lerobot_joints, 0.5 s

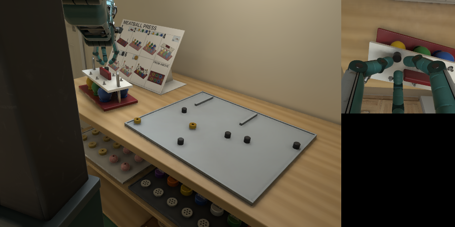R joints -28 58 49 10 -67 166, 638 316 135, 1 1 -100, -75 -66 -1, 22, tips 0 -19 151, 17 10 152, -17 10 152. Torso joints 701. Base. Camera -317 -308 468, 84 28 -47, 33 -94 3
{"j1.pos": -27.9, "j2.pos": 57.9, "j3.pos": 48.7, "j4.pos": 9.6, "j5.pos": -66.8, "j6.pos": 166.2, "grip.pos": 15, "thumb_x.pos": 0.0, "thumb_y.pos": -18.8, "thumb_z.pos": 151.4, "index_x.pos": 17.1, "index_y.pos": 9.9, "index_z.pos": 151.8, "middle_x.pos": -17.0, "middle_y.pos": 9.8, "middle_z.pos": 152.2, "t1.pos": 701.1, "forward.pos": 0.0, "left.pos": 0.0, "turn_left.pos": 0.0}

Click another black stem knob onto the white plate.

{"j1.pos": -20.2, "j2.pos": 44.7, "j3.pos": 78.6, "j4.pos": 11.7, "j5.pos": -82.3, "j6.pos": 165.9, "grip.pos": 19, "thumb_x.pos": 0.0, "thumb_y.pos": -22.2, "thumb_z.pos": 152.5, "index_x.pos": 19.3, "index_y.pos": 11.4, "index_z.pos": 152.3, "middle_x.pos": -19.9, "middle_y.pos": 11.2, "middle_z.pos": 152.8, "t1.pos": 701.1, "forward.pos": -0.1, "left.pos": 0.0, "turn_left.pos": 0.0}
